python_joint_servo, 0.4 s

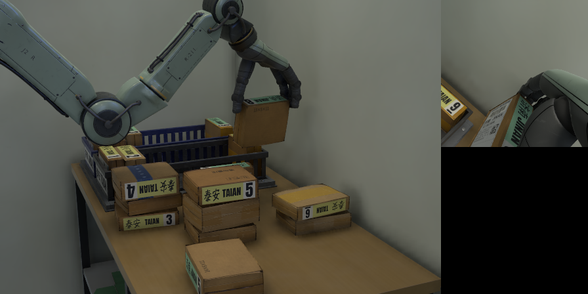R joints 10 36 100 10 -100 -6, 729 -59 233, 1 5 -100, 100 3 1, 115, tips 19 -14 146, 27 131 145, 5 129 149, -16 126 145. Torso joints 587. Base. Camera -22 -1221 521, 46 84 -27, 88 -48 -1
arm.servo_j([0.177, 0.626, 1.753, 0.166, -1.738, -0.106])
arm.gripper.move(0.115)
arm.move_thumb(0.019, -0.014, 0.146)
arm.move_index(0.027, 0.131, 0.145)
arm.move_middle(0.005, 0.129, 0.149)
arm.move_ring(-0.016, 0.126, 0.145)
torso.move(0.587)
base.move(0.000, 0.000, 0.000)

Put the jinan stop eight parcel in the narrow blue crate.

arm.servo_j([0.019, 0.659, 1.693, 0.322, -1.757, -0.406])
arm.gripper.move(0.109)
arm.move_thumb(0.018, -0.003, 0.148)
arm.move_index(0.027, 0.123, 0.148)
arm.move_middle(0.005, 0.118, 0.150)
